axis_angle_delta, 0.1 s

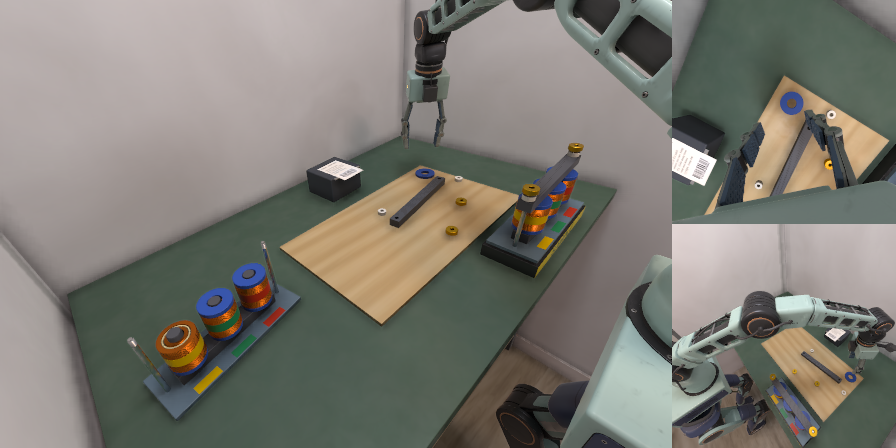R 628 -369 931, 10 -9 -99, -70 -71 0, 72. Base. Camera 130 384 1276, 64 -52 -57, -68 -73 -9

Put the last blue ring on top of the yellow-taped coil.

position: 0.5 -2.7 -3.1; rotation: -0.68 -0.57 -0.45 1.1
base: 0.0 0.0 0.0
